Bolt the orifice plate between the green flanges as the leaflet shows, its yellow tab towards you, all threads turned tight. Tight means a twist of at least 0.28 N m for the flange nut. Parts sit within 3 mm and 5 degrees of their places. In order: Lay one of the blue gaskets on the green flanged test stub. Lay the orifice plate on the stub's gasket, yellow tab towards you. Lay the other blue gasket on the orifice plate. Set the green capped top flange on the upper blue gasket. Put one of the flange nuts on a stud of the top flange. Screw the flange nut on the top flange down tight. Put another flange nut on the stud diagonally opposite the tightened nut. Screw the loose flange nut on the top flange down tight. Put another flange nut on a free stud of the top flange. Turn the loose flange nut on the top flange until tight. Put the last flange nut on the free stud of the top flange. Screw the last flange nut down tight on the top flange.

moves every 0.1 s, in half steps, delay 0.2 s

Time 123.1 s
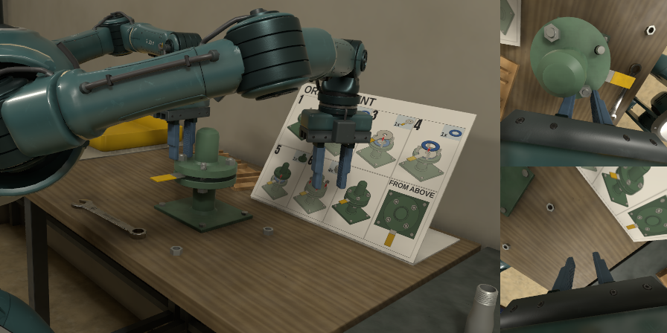C516 R538569469500600500597500523034e505509400 L468572513500600500452500412027e422516573

L499500494500384500500
L501500494500384500500
L503500495498382500500
L503500495500382502500e499478494
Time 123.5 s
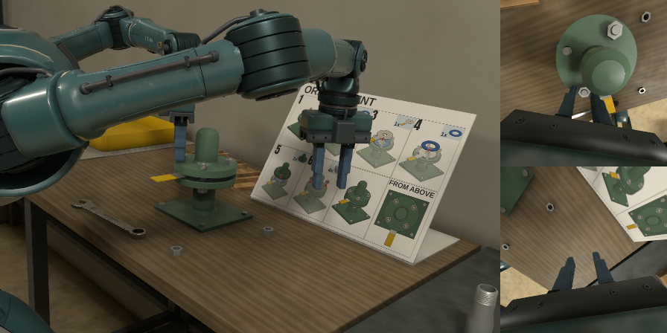C516 R537569468500600500597500523034e505509400 L468572511500600500538500408027e423512571

L503500497500398502488
L502498500500482500500
L497500503500572500500
L497500503500610498500
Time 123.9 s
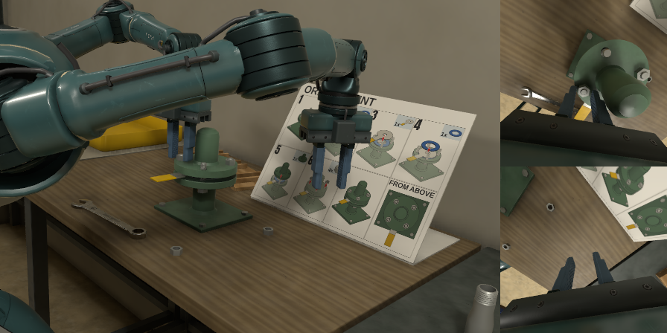C516 R537569468500600500597500523034e505509400 L468572511500600500582500443019e423509570

L497500505500616498500e496514507
L499500506500618498500
L499500506500618498500
L501500506500616500500
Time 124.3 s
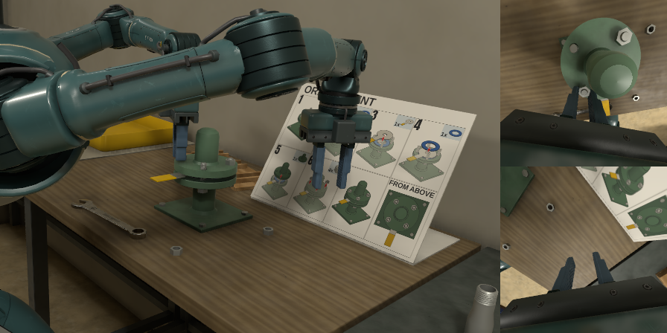C516 R537569468500600500597500523034e505509400 L468572512500600500510500401018e422513572

L503500507500616500500e502514502
L503500507500618498500
L505500505500600498509
L502500502500518500500
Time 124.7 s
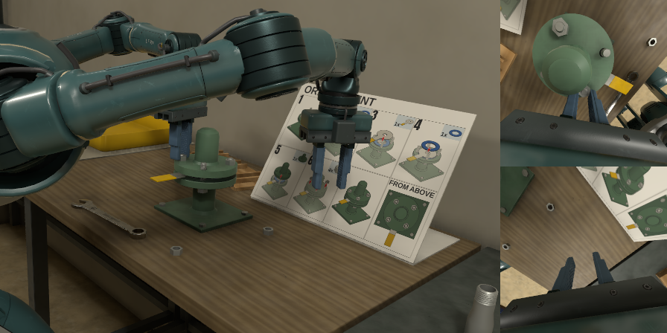C516 R537569468500600500597500523034e505509400 L468572513500600499429499430018e422517573

L497500497500430500500e496486499
L495500495500390500500
L497500493500382502500
L499500494500382502500e501482494
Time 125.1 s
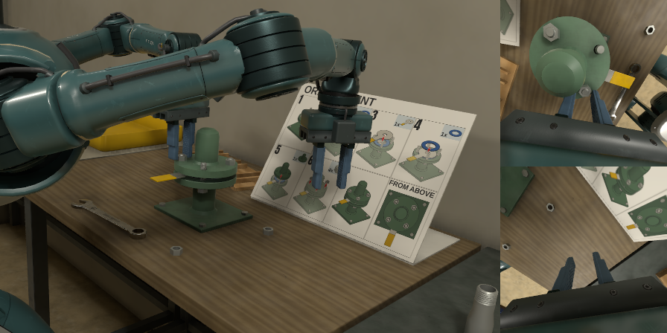C516 R537569468500600500597500523034e505509400 L468572513500600500452500412027e422516573

L501500494500382500500
L501500494500382500500
L501500494500384502500e502480492
L503500497500384502500
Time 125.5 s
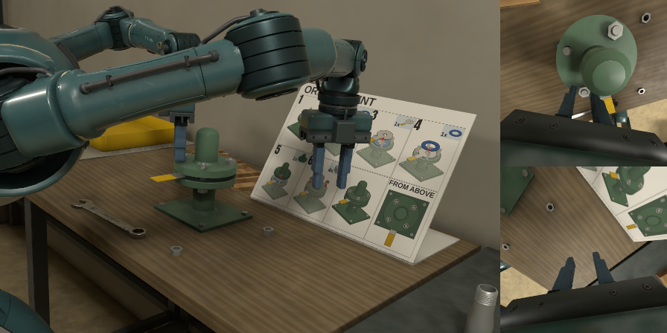C516 R537569468500600500597500523034e505509400 L468572511500600500539500408027e422512571

L505500497500400500488
L502500500500482500500
L498500502500570500500e497506505
L497500503500610498500
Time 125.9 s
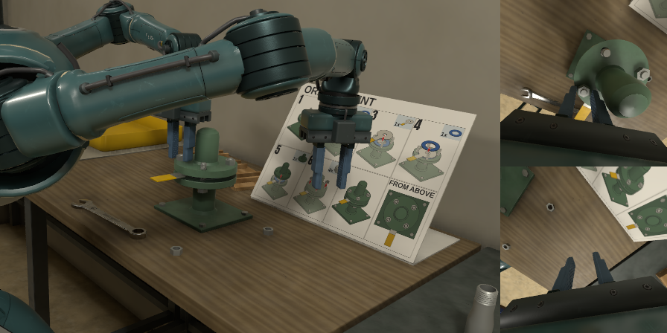C516 R537569469500600500597500523034e505509400 L468572511500600500582500443020e423509570

L497500503500618498500
L499500506500618500500
L499500506500618500500
L501500506500618498500e497512505
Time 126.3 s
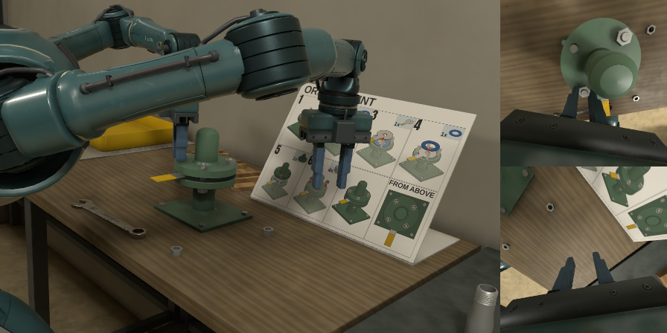C516 R538569469500600500597500523034e505509400 L468573512500600500510500401018e423513572

L503500507500618498500
L503500507500616498500
L503500505500600500510
L502500502500518500509
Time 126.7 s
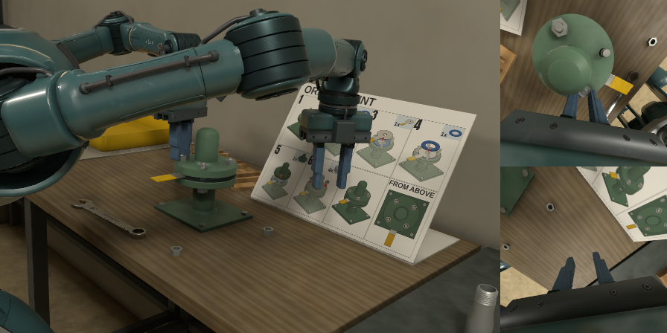C516 R538569468500600500597500523034e505509400 L468573513500600499429500430018e422517573

L498500500500430500500e499486496
L497500495500390500500
L497500493500384502500
L497500493500382502500e499480496
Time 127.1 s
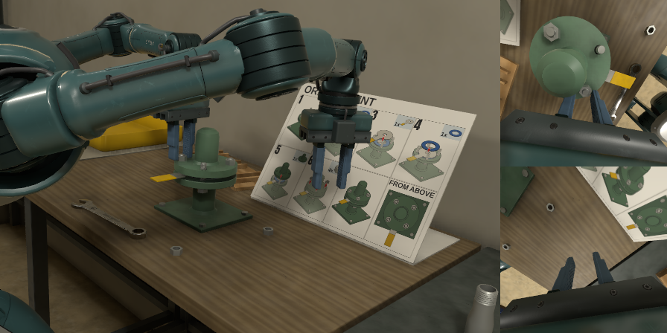C516 R537569469500600500597500523034e505509400 L468573513500600500451500413027e422516573

L499500494500382500500
L501500494500382500500
L503500495500382502500
L503500495500384502500e502478490
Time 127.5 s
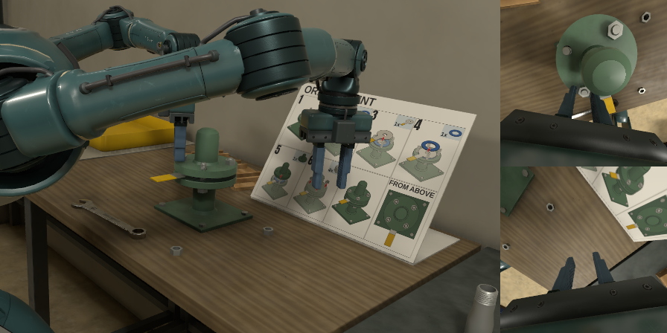C516 R537569468500600500597500523034e505509400 L468573511500600500539500408027e422512571

L503500497500398500488
L502498500500472500500
L498500502500552500500
L498500502500586498500
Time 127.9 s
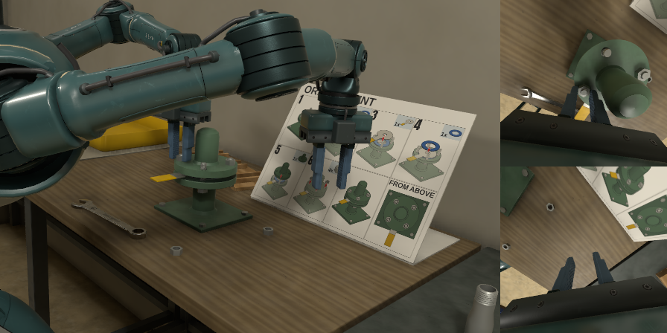C516 R537569468500600500597500523034e505509400 L468573511500600500584500446020e423509570

L497500503500592500500
L499500504500594500500e496510507
L499500504500590500500
L499500504500566498500
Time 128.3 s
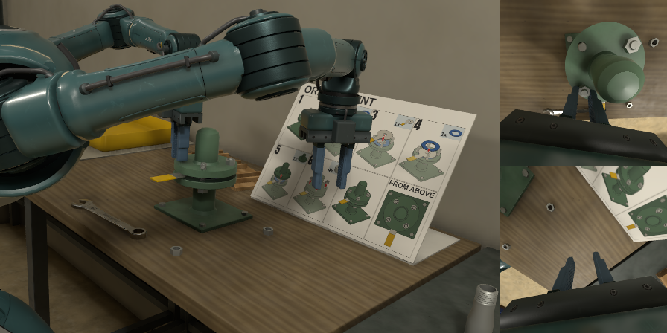C516 R538569469500600500597500523034e505509400 L468573512500600500531500405019e423512571

L500500502500544498500
L500500502500534500500
L500500502500532500500
L500500502500532500500
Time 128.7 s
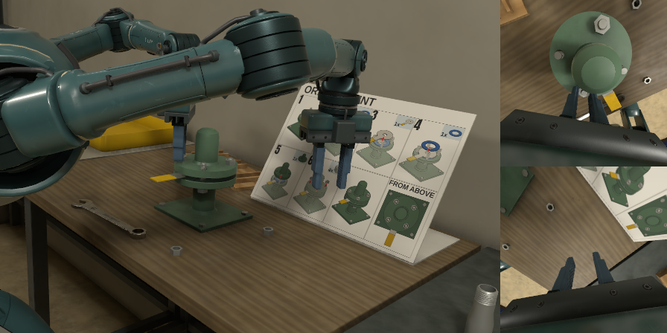C516 R537569469500600500597500523034e505509400 L468573512500600500492500400019e422514572

L500498502500528500500
L500500500500494500500
L500500500500482500500
hold
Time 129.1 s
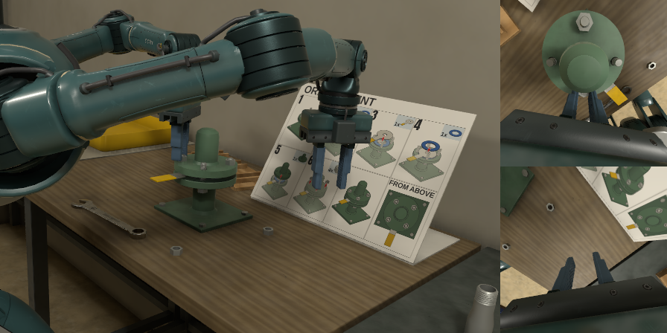C516 R538569468500600500597500523034e505509400 L468573512500600499480499402019e422515572

hold
hold
L504500501500500500510
L506498499502500500491
L504500499502500500485
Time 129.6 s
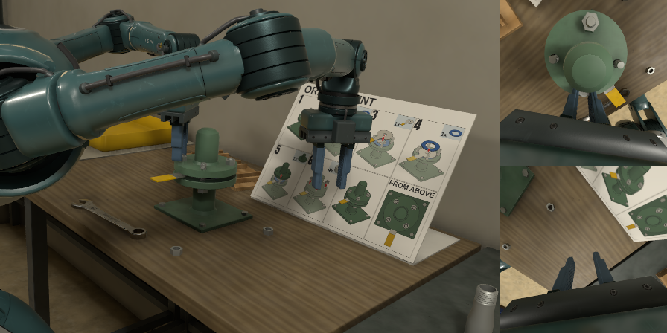C516 R537569468500600500597500523034e505509400 L468573512500600499483499401023e422515572

L502500498
hold
L502500500500506500500
L502500500500536500500
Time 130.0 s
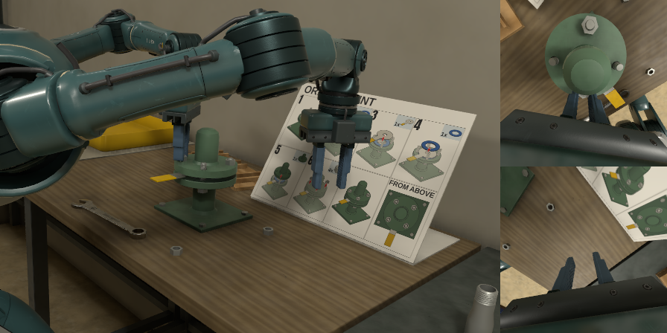C516 R537569469500600500597500523034e505509400 L469573512500600500483500401018e423515572

L502500502500564500500
L502500502500566500500
L502500502500552500500
L502500500500530500500
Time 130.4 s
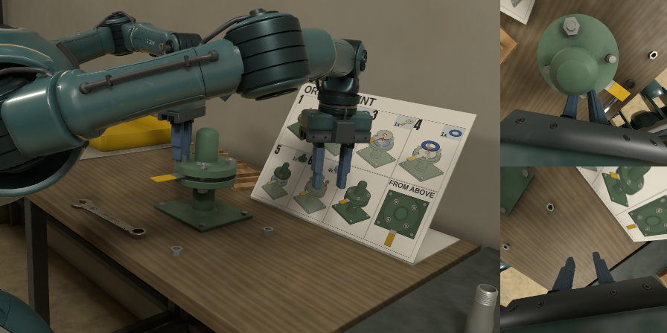C516 R537569468500600500597500523034e505509400 L469573512500600500450500413018e424516572

hold
L502500500500506500500
hold
L502500500500506500510
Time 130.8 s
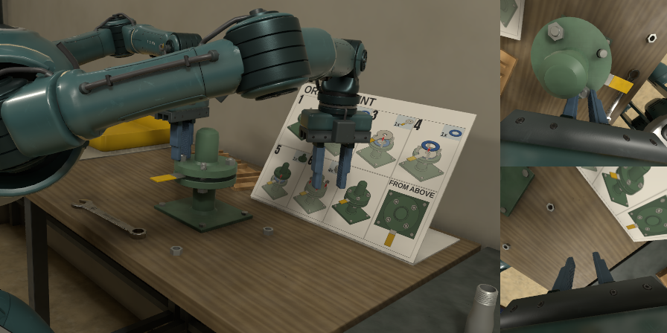C516 R537569468500600500597500523034e505509400 L469573512500600500441500420018e424517572

L502500500500504500509
hold
hold
R498502502 L498498500
R487510514 L498482502
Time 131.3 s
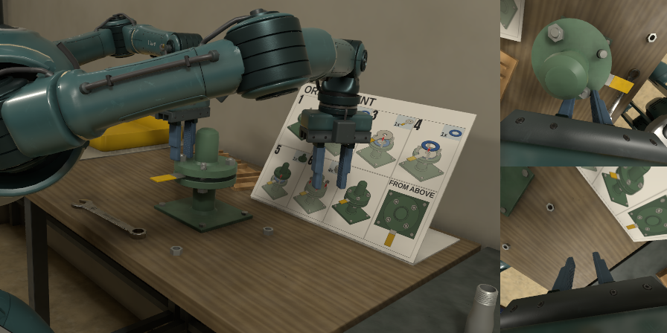C516 R538569469500600500597500523034e505509400 L469573512500600500440500420027e424517572

R471520529 L492462507e485478503
R458530544 L475450521e463472512
R448538552 L455444535500502500513e442482524
R445544558 L441448546e428494529
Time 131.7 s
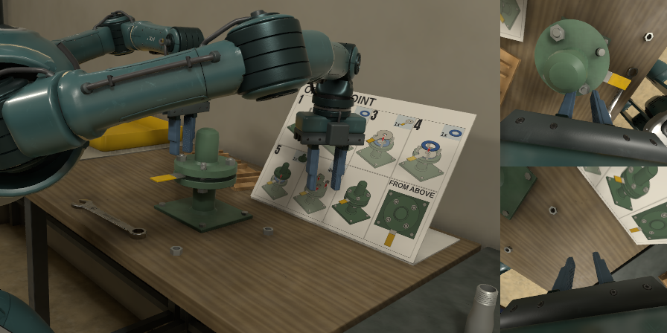C516 R533572473500600500597500523034e505510404 L468567513500600500439500421027e420513573

R447548554 L435454553500500500500e416500531
R453556549 L433460555e412504526
R460558544 L430464557
R471554529 L430466558
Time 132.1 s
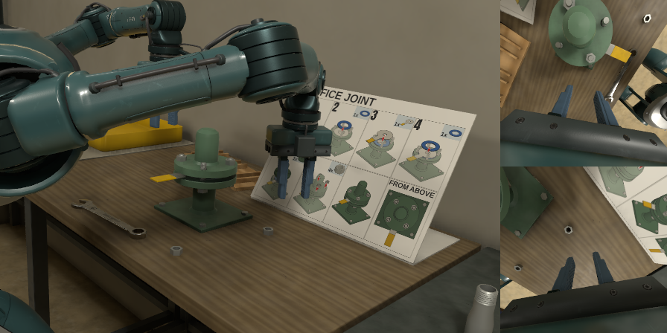C516 R521583485500600500597500523034e505514414 L455556524500600500439500421040e402513580

R484546515 L428470560
R495528505 L428474560
R500512502 L428478560
L428486558
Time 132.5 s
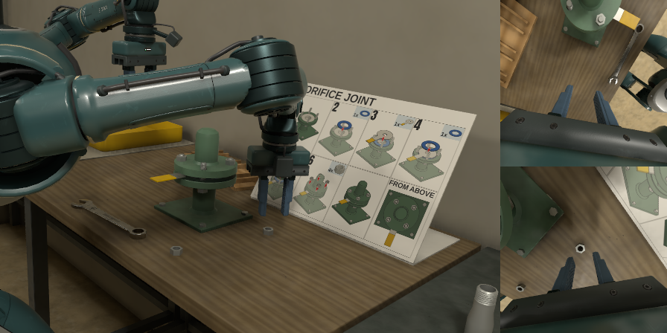C516 R515594491499600500597501523034e506518418 L439548537501600500439500421040e381519583

R500500500 L433496555e416536490
L452510541e437528488
L473520521
R500502498498500500500 L490516510
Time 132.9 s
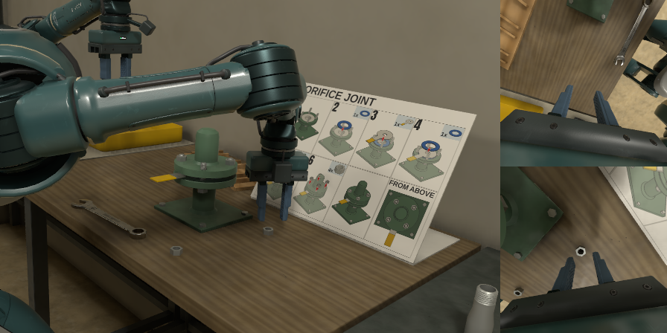C516 R515594491499600500597500523034e506518418 L424546549501600499439500421040e364526581

hold
hold
hold
R498508502500504500500
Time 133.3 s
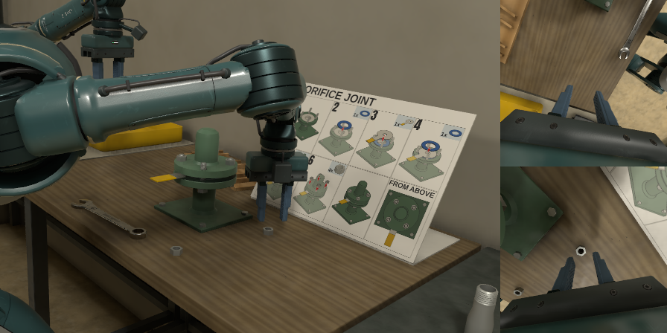C516 R515595490500600500597500523034e506518419 L422549551500600500439500421040e362528581

R496518501500506498500
R494526499500506498500
R497530497500504500500
R498524500
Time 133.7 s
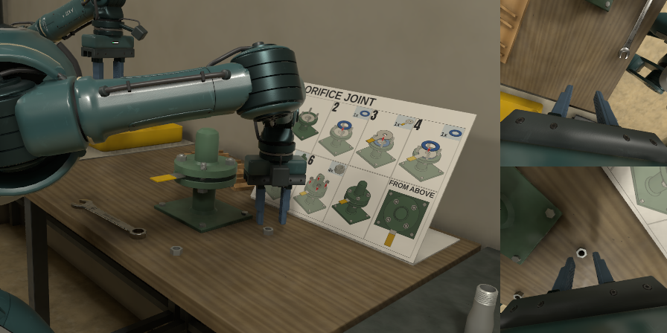C516 R515598491501600500598500520034e506520419 L422549551500600500439500421040e362528581

R500514500
R500506500
hold
hold
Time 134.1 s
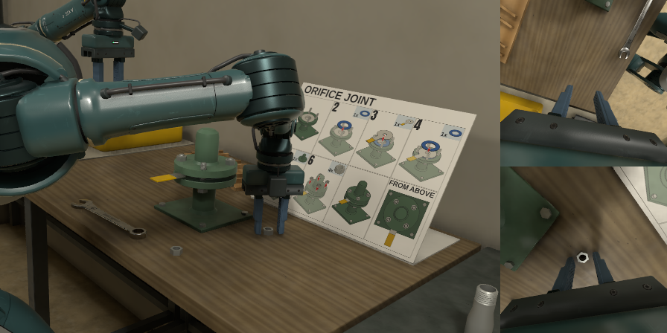C516 R514602490500600500598500519034e506522420 L422549551500600500439500421040e362528581

R500500500502500500478
hold
R500500500500500500500
hold
hold
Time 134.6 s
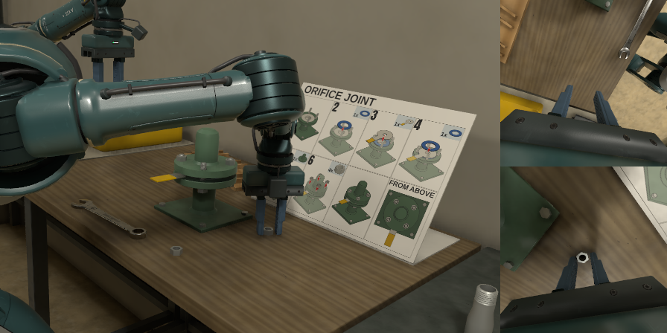C516 R514602490500600501598500519019e506522419 L422549551500600500439500421040e362528581

hold
R496486499500498500500
R491458496500492500500
R477434491500484500500
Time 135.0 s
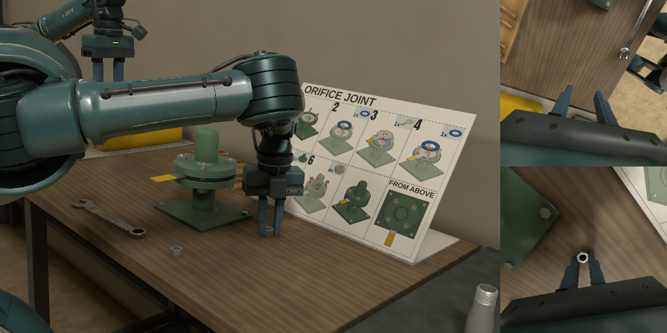C516 R514601490500600500598500519018e506521419 L422549551500600500439500421040e362528581

R458420487498474500500
R445416488498468500500
R440420493500464502500e486452487
R438426501500464502500
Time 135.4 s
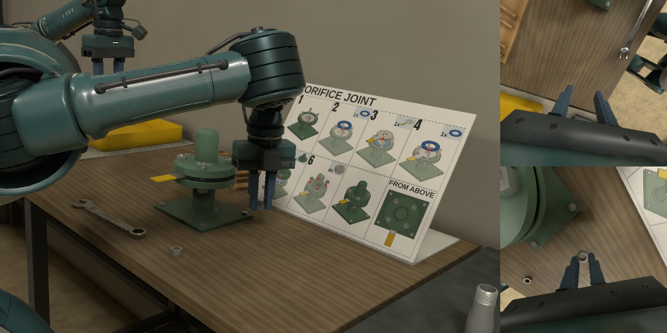C516 R506584488501600500593499537018e505512414 L422549551500600500439500421040e362528581

R438428511498464502500 L500500500
R438430521498464500500
R434434531500466500500
R443454535500474500500
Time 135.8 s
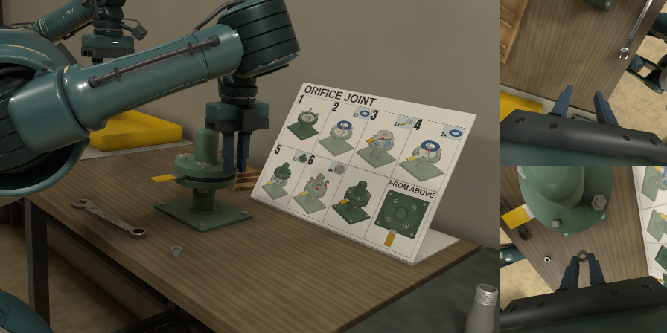C516 R492567490501600500579499562018e501503416 L422549551500600500439500421040e362528581

R460482532500484500500
R476500524500492502500
R492508510
R499508504
